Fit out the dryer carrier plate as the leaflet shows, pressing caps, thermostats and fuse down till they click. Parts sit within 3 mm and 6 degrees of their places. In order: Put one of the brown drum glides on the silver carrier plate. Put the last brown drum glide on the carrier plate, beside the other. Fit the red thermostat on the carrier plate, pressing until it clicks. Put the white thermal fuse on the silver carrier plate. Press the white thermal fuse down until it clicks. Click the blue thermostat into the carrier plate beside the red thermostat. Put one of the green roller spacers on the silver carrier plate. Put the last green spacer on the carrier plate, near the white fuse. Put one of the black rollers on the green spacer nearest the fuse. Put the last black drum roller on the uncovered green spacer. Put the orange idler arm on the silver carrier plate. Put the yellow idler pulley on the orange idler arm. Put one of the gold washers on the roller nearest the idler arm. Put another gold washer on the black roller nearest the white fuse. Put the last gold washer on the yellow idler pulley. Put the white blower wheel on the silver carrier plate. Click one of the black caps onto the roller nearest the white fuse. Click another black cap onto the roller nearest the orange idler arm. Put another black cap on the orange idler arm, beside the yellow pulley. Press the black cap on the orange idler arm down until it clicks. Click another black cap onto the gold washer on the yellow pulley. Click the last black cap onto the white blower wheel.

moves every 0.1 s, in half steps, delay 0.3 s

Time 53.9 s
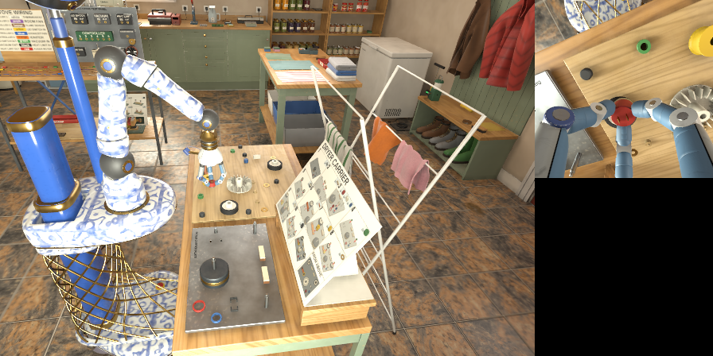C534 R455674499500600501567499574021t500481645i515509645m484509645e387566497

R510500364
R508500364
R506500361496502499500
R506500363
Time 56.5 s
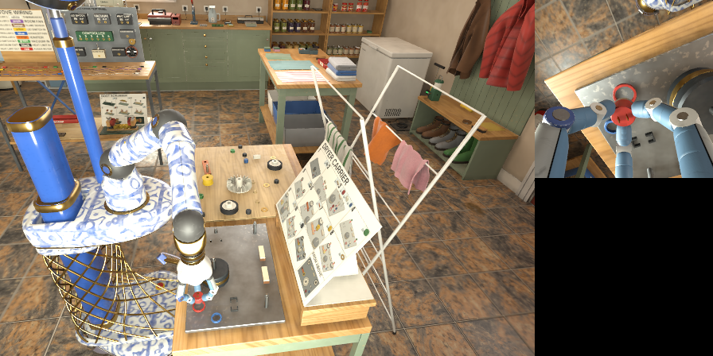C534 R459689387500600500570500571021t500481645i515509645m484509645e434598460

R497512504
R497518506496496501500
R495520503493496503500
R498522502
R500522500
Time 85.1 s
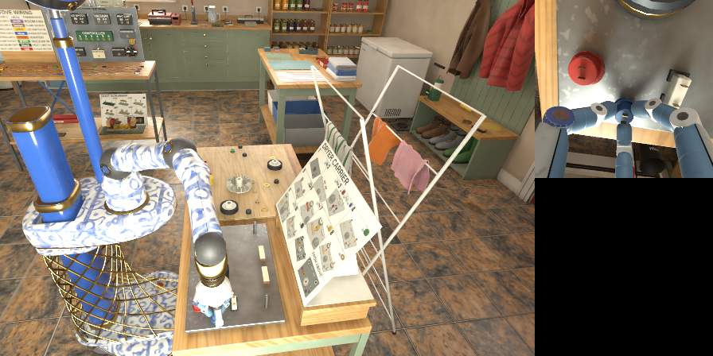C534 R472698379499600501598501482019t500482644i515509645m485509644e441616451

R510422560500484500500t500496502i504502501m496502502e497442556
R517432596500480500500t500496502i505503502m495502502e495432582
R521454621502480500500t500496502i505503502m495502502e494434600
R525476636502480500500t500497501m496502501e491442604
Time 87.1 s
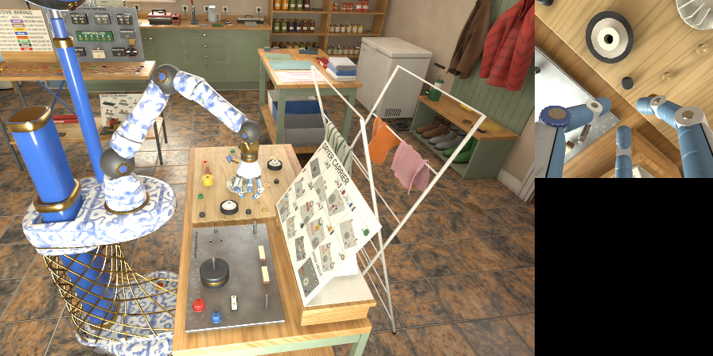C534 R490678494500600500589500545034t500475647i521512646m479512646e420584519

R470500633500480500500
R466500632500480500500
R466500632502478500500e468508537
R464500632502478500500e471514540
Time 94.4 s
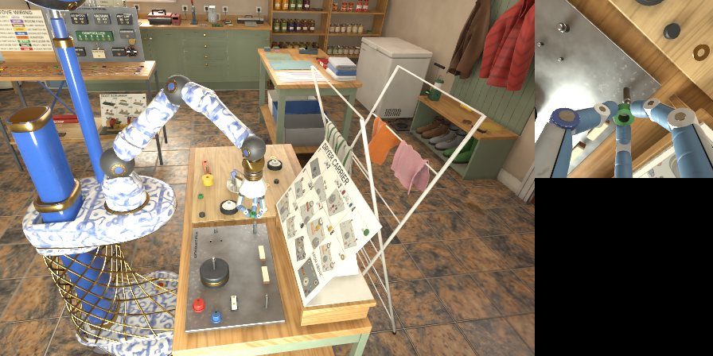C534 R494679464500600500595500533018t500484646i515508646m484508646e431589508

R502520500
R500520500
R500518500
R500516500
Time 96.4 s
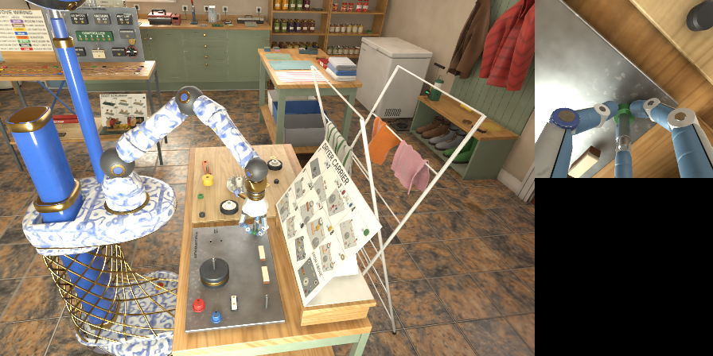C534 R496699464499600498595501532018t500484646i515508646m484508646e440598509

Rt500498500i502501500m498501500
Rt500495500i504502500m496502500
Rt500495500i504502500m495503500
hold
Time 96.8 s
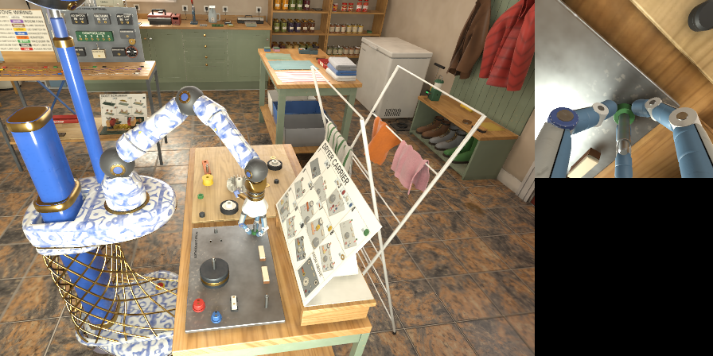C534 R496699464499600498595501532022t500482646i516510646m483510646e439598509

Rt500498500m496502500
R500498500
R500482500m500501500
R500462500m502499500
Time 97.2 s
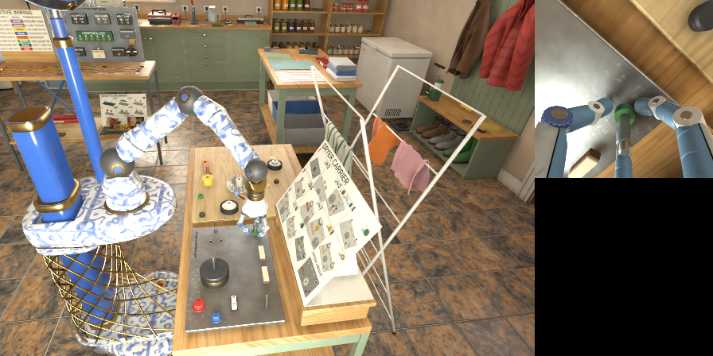C534 R496699464499600498595501532031t500477646i520511646m479512646e439598509

R500438500
R497424504t500499500i501501500m501499500
R483432519500496500500
R461450542502490500500t500499500e449460524
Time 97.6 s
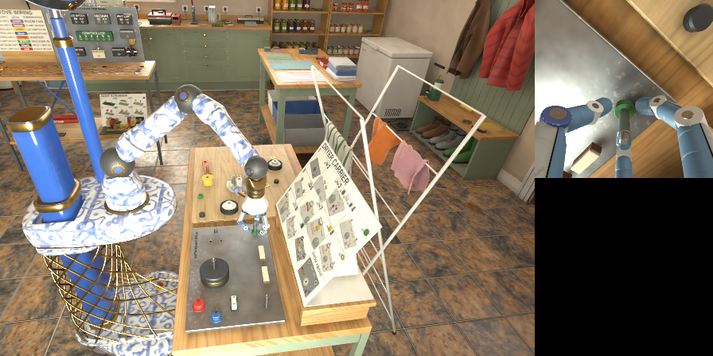C534 R496695464499600499595501532033t500476646i520512646m477513646e438596509

R439468567502486502500t500499500e430452533
R421480587500484502500e411446534
R409490597500482502500e401444526
R407496598502482502500e398450516
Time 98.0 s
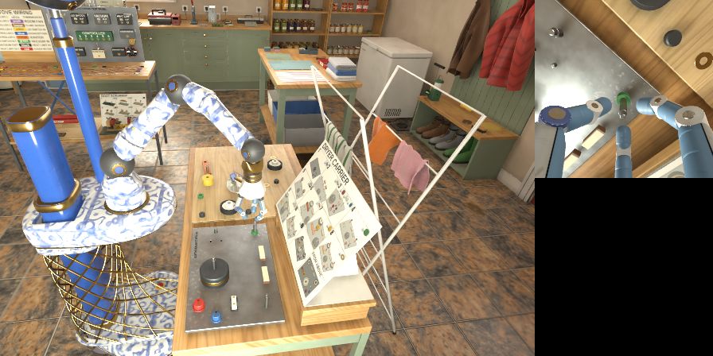C534 R492682468500600499594500535033t500476646i521513646m479512646e429588511

R409500599502482502500e400456502
R409502599502484502500e404462491
R407506598502482502500
R407510596500482502500
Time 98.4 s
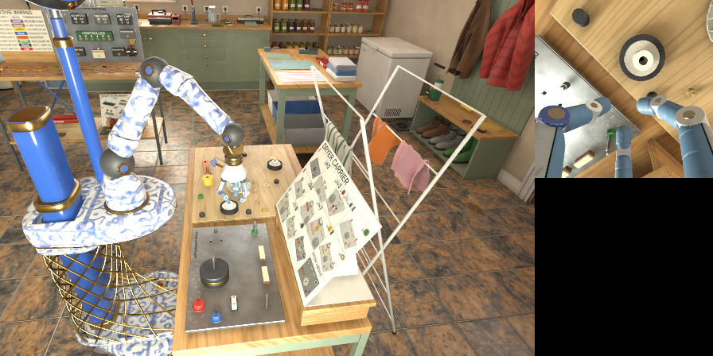C534 R473679490501600499588500548034t500475646i521513646m479512646e404574517

R410518595500482502500
R412524593502484502500
R421530585502484502500e471494491
R432532570502486502500e482500513
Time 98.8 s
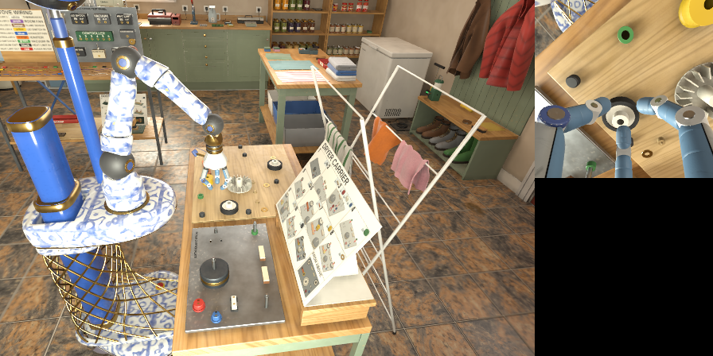C534 R456680508501600499582500557034t500475646i521513646m479512646e390569512

R451528551502490502500
R473522530502494500500
R488512512
hold
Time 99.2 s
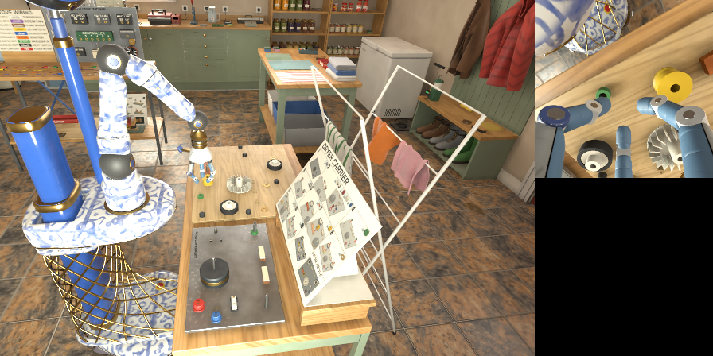C534 R440686526500600499575500566034t500475646i521513646m479512646e383567510

hold
hold
B501499500
B502490502
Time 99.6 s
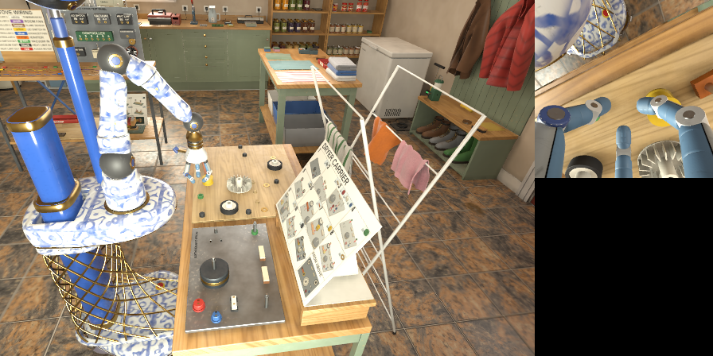C534 R436689530501600500573500568034t500475646i521513646m479512646e382568512

B504476506
B506465509
B507462509
B506468507
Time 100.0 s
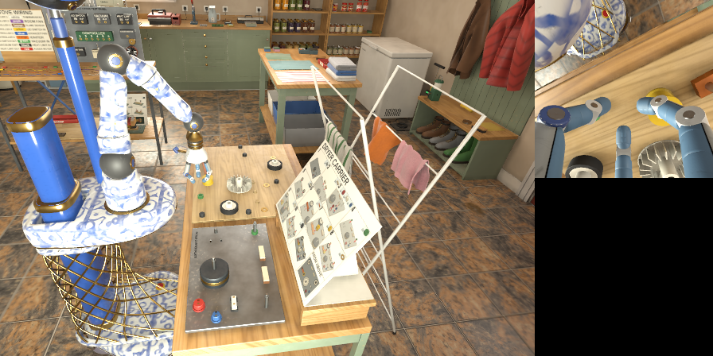C534 R437689530500600500573500568034t500475646i521513646m479512646e383568510

B503482504
hold
hold
hold
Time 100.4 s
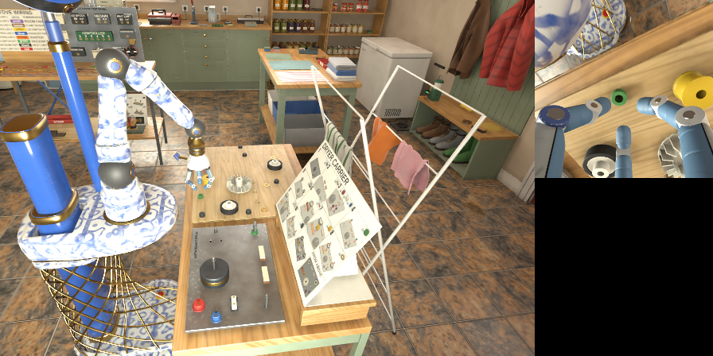C534 R441689517500600500572500570034t500475646i521513646m479512646e387568497

hold
hold
hold
hold
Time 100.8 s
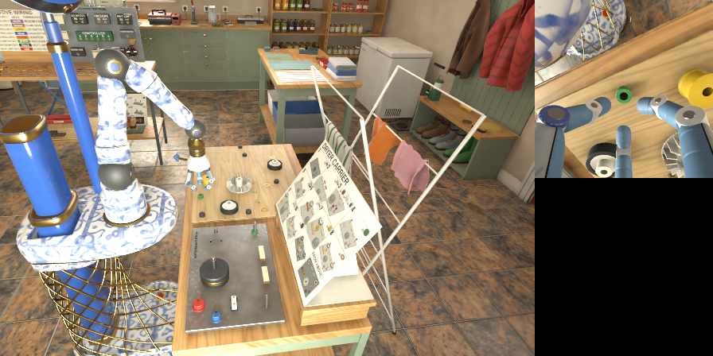C534 R441689516500600500571500570034t500475646i521513646m479512646e387568496

R498510500
R498524502
R497538504
R497546504
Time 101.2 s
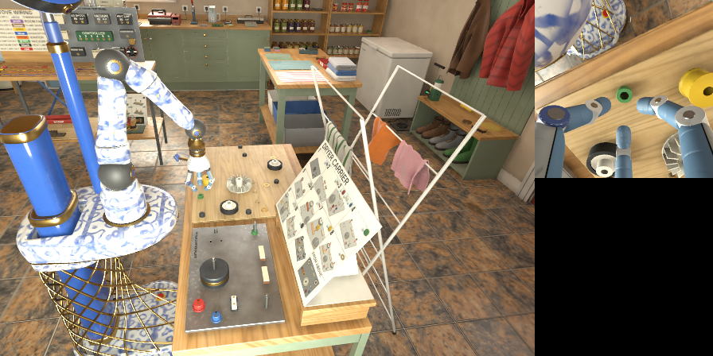C534 R441689516500600500571500570034t500475646i521513646m479512646e387568496

R498540500
R498526498t500502500i499499500m502499500
R498512498t500505500i494496500m504498500
Ri495497500
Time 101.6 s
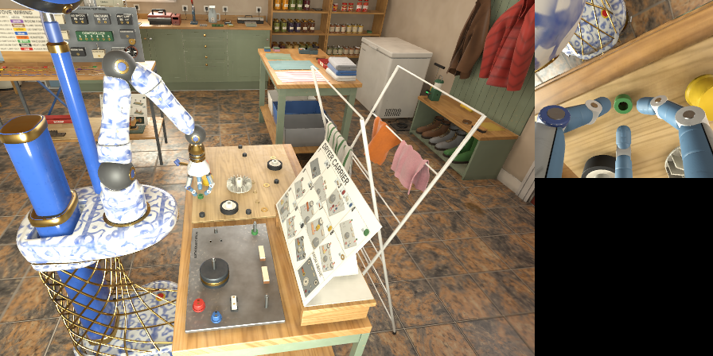C534 R440696517500600500571500570034t500475646i521513646m479512646e390570504

Rt500505500m504498500
Rt500505500i496498500m504498500
Rm504498500
Rt500504498i495497498m505497498
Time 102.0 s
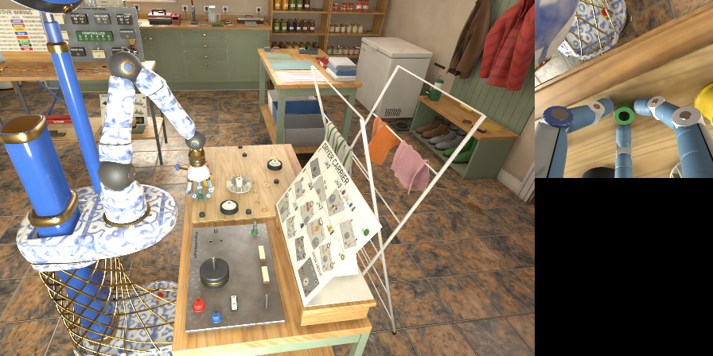C534 R440700516500600500571500570027t500479646i518510646m481511646e392572507

Rt500511494i485491491m515491491
R500498500t500517490i478487485m522487485
R500482500500502500500t500515492i481489488m519489488
R506462499500504500500t500515492
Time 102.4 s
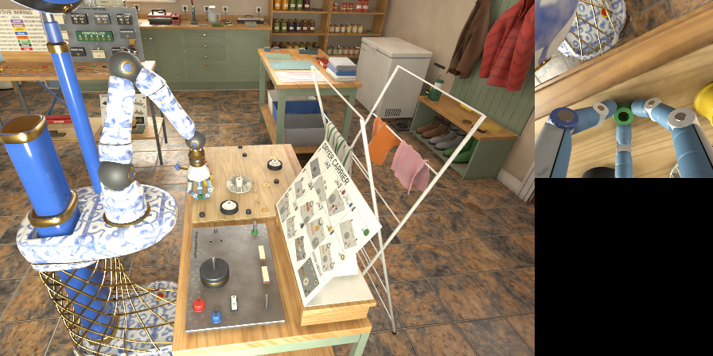C534 R440700516500600500571500570021t500482647i516509647m484509647e392572507

R529444497500506500500t500517491i480487487m520488487
R553438488500510500500m520487487
R571450463500512500500e511498492
R575466435500514500500
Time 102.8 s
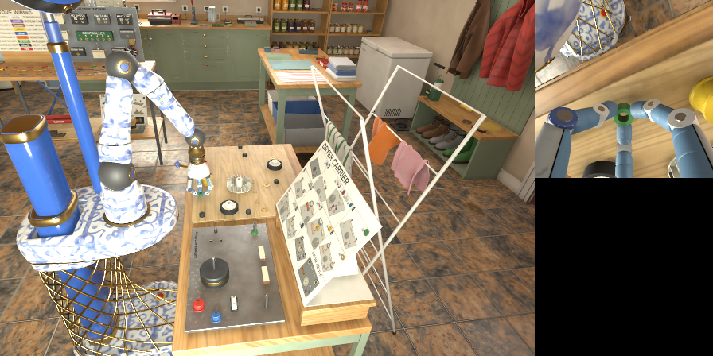C534 R440696516500600500572500569017t500483645i514509645m486509645e390570503

R574480409498516500500
R568486391498516500500
R564490383500516500500
R560492380500516500500e559516501
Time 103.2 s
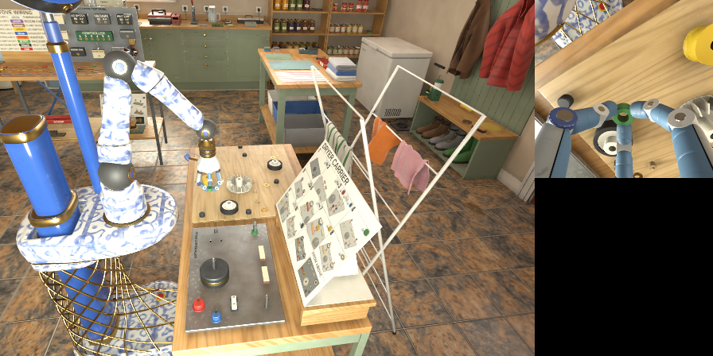C534 R453685509500600501578499563017t500483645i514508645m486509645e392569500

R558494378498516498500e562520502
R556494377498516498500e570522495
R554494377498514498500e575526486
R554494377498516500500
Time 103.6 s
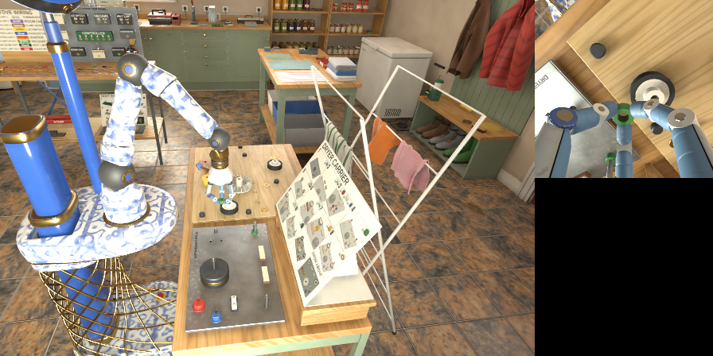C534 R468683481499600501585500552017t500483645i514508645m486509645e407573499

R556494377498516500500
R556494377498516498500
R554494377498516498500m519486487
R554494377498516498500e574548445
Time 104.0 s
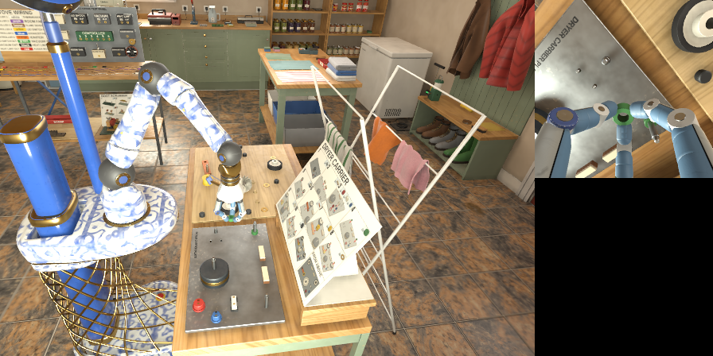C534 R478682458499600501590500544017t500483645i514508645m486509645e419577496

R555494375498516498500e573554439
R556494377498516498500e566558428
R556492377498516498500e556562414
R556492377498516498500e548568404
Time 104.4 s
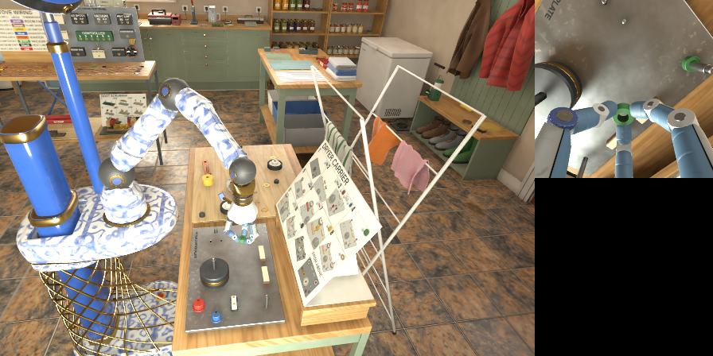C534 R489681432499600501594500533017t500483646i513508645m486508645e436586485

R551494387498514498500i481486488e538568403
R544494402499512496500e525566407
R532496430499510496500e511550429
R521498457
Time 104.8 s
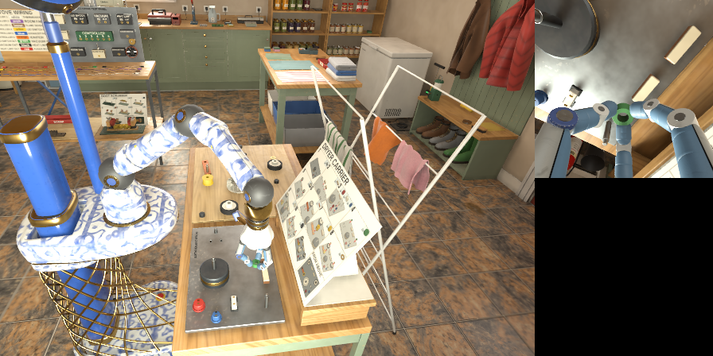C534 R500679406499600501598501522017t500483646i513508645m486508645e448600467

R513498480498502498500t500517491i482487487m518487488
hold
hold
hold
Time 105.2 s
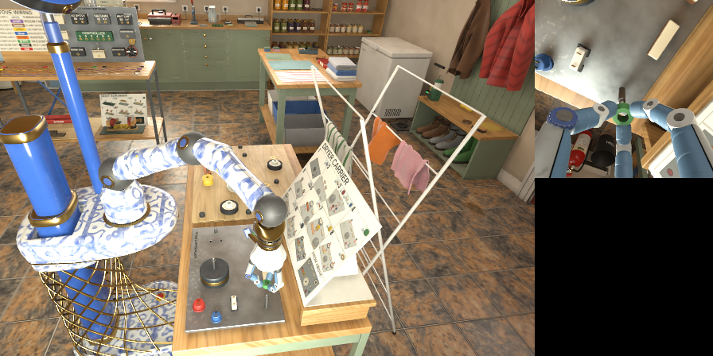C534 R506679390500600501599500515017t500483646i514508645m486508645e452612451

R500510500500500500500
R498520500502500502500
R498528498501500504500
R498532498501500504500
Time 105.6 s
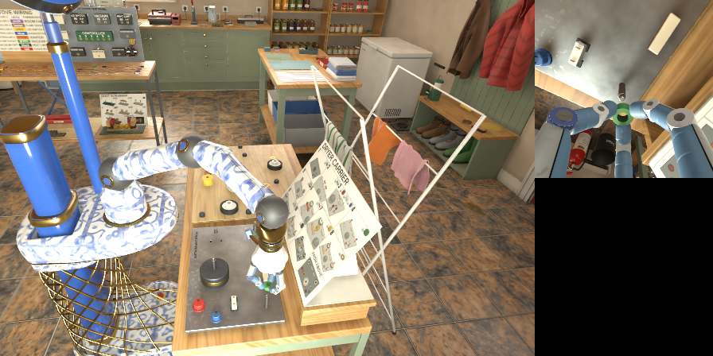C534 R507679389500600500599500515017t500483646i513508645m486508645e452612450

R500528500
R500524500
R500520500
R500518500
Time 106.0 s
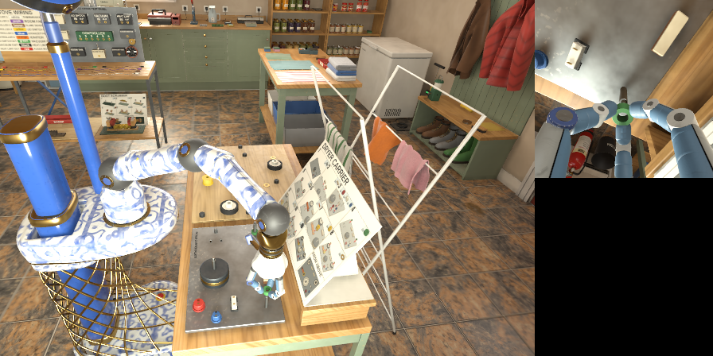C534 R506684389498600501599502515017t500483646i513508645m486508645e453615448

hold
Ri483486488m519487488
Rt500518490i482486488m519486487
hold
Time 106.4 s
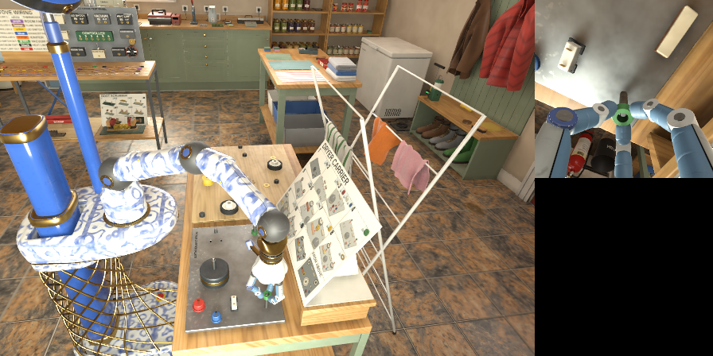C534 R507688389498600501599502515017t500483646i513508645m486508645e454617448

hold
R498500502t500519490i482485487m520486487
R498496502498500500500m521486486
R498496502t500520489i481485486
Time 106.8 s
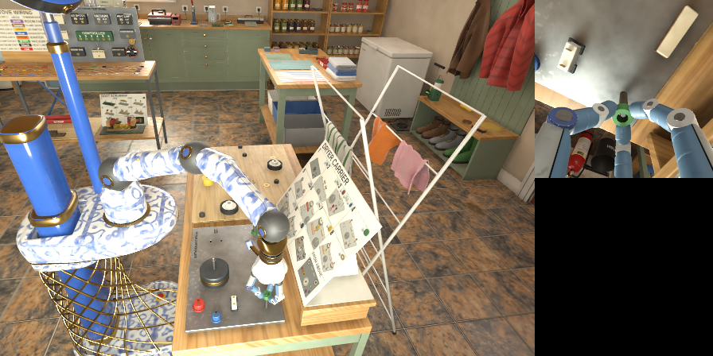C534 R507688389498600501599502515017t500483645i513508645m485507645e454617448

R500496502m520486486
R500504502
R500510500
R500508500
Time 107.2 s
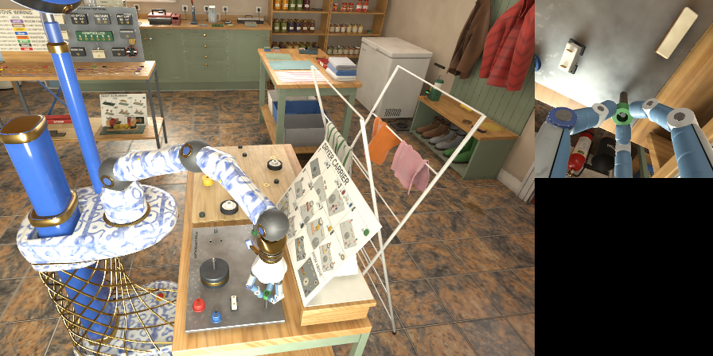C534 R506688389498600500599502515017t500483646i513507645m486507645e453616450

Rt500519490i482485487m519486487
hold
hold
R500512500
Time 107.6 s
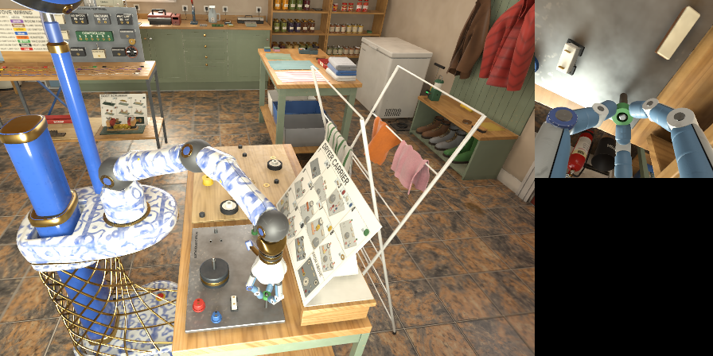C534 R506689389498600500599502515017t500483646i513507645m486507645e454616450

R500524500
R500538500
R498544500
R498538500
R500524500t500515493i486489491m514489491
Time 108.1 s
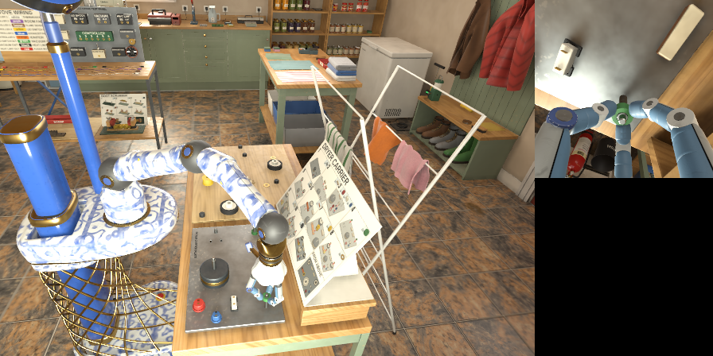C534 R506692389498600500599502515017t500483646i514507645m486507645e454617450

R500510500t500505498i495496498m505496498
Rt500499500i501500500m499500500
Rt500499500i501500500m499501500
Rt500498500i501501500m499501500
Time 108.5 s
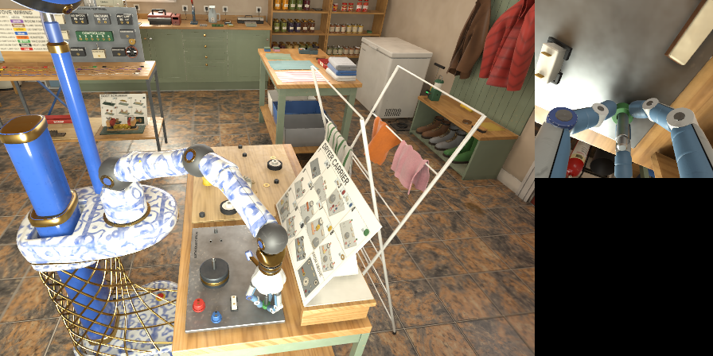C534 R506699389498600501599502515017t500482646i514507645m486507645e455620450

Rt500498500i501501500m498501500
Rt500497499i502501499
Rt500498500m497501500
Rt500499500
hold
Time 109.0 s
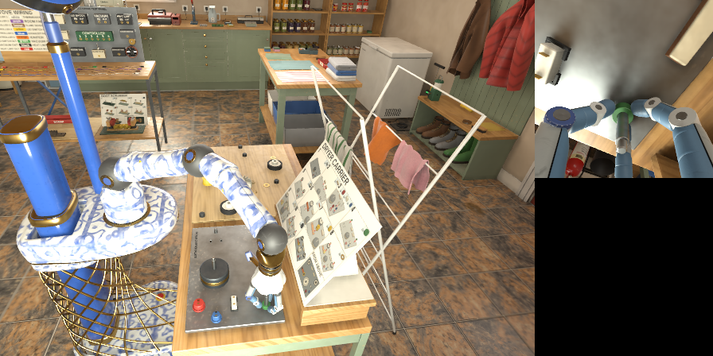C534 R506700389498600500599502515022t500480646i516509646m484509645e455620450

R500496500m498500500
R500482500
R500464500i501501501m499501500
R500438500t500499501i502502502m499501501e495484505
R497424504m499502501e491476507
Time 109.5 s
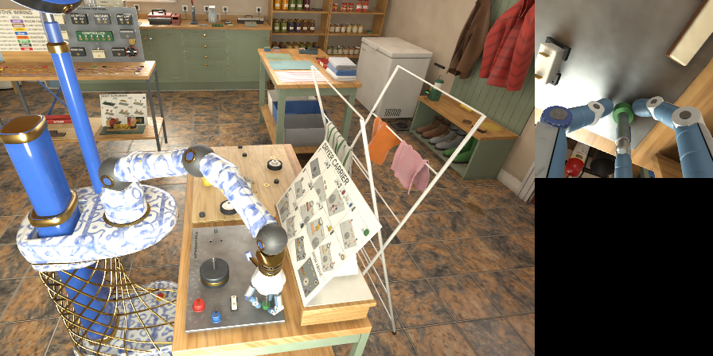C534 R506699389498600500599502515026t500478646i518509645m481510645e455620450

R492432525500498500500t500498500i502502501
R482448550500496500500t500497500i503502500m497502501
R472466583500494500500t500495500i505503500m496503501
R464480610500492502500
